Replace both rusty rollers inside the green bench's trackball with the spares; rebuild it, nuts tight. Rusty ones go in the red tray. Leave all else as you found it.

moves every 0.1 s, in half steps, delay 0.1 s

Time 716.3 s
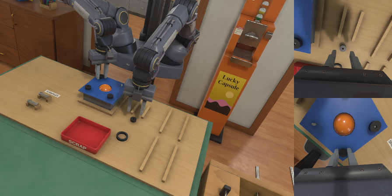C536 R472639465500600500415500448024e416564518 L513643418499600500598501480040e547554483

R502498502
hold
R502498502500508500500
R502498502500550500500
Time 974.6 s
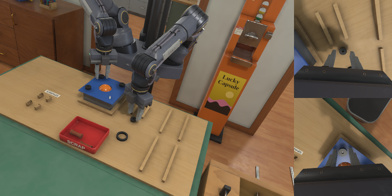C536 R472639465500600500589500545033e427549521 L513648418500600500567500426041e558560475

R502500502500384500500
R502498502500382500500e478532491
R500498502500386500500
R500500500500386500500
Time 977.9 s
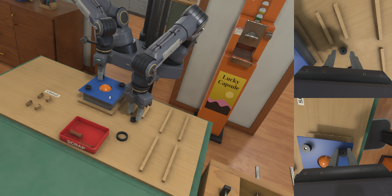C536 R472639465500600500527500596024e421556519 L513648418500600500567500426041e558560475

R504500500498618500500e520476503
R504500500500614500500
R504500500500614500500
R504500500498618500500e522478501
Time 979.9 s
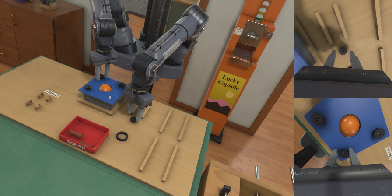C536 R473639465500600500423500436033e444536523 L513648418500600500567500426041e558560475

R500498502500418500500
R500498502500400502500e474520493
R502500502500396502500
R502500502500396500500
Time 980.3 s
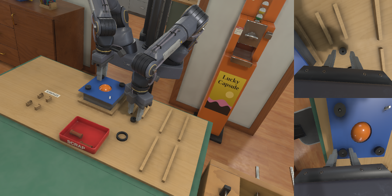C536 R472639465500600500474500403033e441537523 L513648418500600500567500426041e558560475

R502498502500400500500
R500498502500398500500e474520493
R500498502500398500500
R500500500500396500500
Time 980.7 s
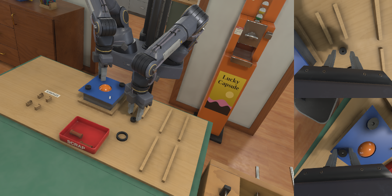C536 R472639465500600500550500413033e436541522 L513648418500600500567500426041e558560475

R502500502500396500500e476524493
R502498502500398500500
R500498502500404500467
R500498502500442502500
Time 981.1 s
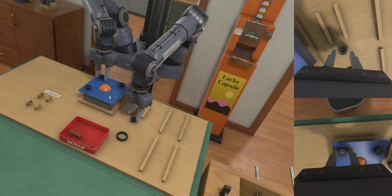C536 R472639465501600500596500474033e430545521 L513648418500600500567500426041e558560475

R502498502500480502500
hold
hold
hold
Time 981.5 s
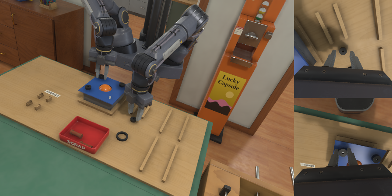C536 R472639465499600500600501491024e429546521 L513648418500600500567500426041e558560475

hold
hold
R504500500500546498500e504498498
R504500500498592498500
R504500500498608500500
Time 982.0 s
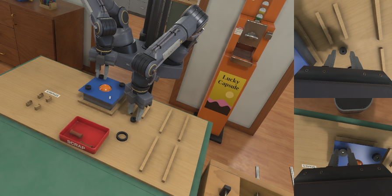C536 R472639465500600500597500477023e430546521 L513648418500600500567500426041e558560475

R504500500498612500500e520484501
R504500500498610500500
R504500500498604498500
R504500500498568498500
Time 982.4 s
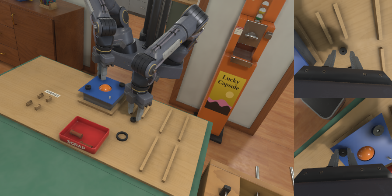C536 R472639465499600500552501414023e435542522 L513648418501600500567500426041e558560475

R504500500498530500500
hold
hold
R504500500500524498500
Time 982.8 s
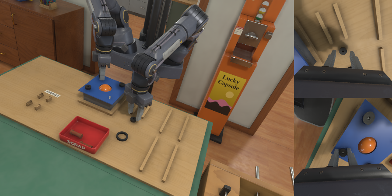C536 R472639465499600500526500403024e437540522 L513648418500600500567500426041e558560475

R504500500500540498500
R502500498498532500500
hold
hold
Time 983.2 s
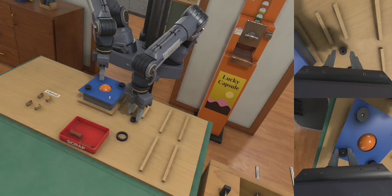C536 R472639465500600500509500400025e438539522 L513648418500600500567500426041e558560475

R500500500500506500516
hold
hold
hold
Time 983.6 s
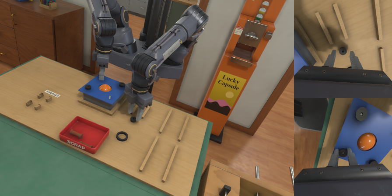C536 R472639465500600500508500400025e438539522 L513648418500600500567500426041e558560475

hold
hold
R502494502
R502480502
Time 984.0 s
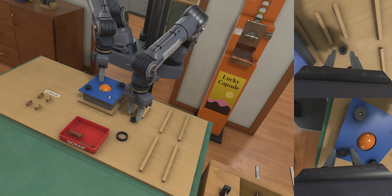C536 R472639465500600500506500400041e438539522 L513648418500600500567500426041e558560475

R500466500
R498464496500496500500
R495474488500490500500e492506500
R482486461500478500500
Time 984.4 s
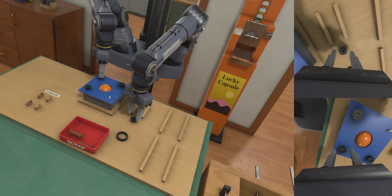C536 R472633464500600500507500400041e439537524 L513648418500600500567500426041e558560475

R471496436500464500500
R466500418500454500500
R462500414500452500500
R471502436500464500500
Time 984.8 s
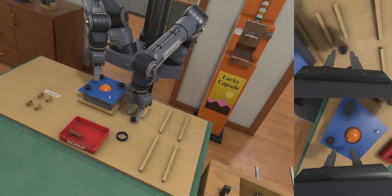C536 R467632451500600500532500405041e436544517 L513648418500600500567500426041e558560475

R484504463498478500500
R493502484
R500500498498498502500
R502498502
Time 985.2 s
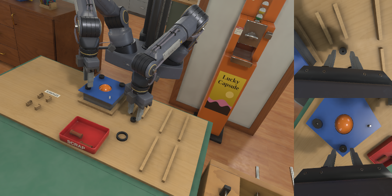C536 R462633441501600500549500413041e436550511 L513648418500600500567500426041e558560475

R502498502500500500500
hold
hold
R502508502
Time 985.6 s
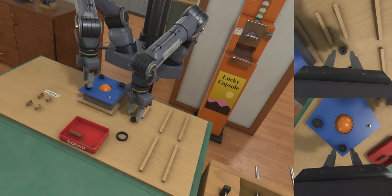C536 R462633441500600500549500413041e436550511 L513648418500600500567500426041e558560475

R502518502e492514492
R502524502
R502522502
R502516502
